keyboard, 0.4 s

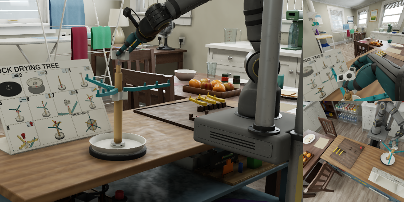R -92 166 1497, -70 69 19, 25 -1 97, 39, tips 13 11 105, 18 62 105, 3 63 105. Base. Camera 495, 0 21 98, 100 -2 0

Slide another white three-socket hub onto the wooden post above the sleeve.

> a4 s8 x15
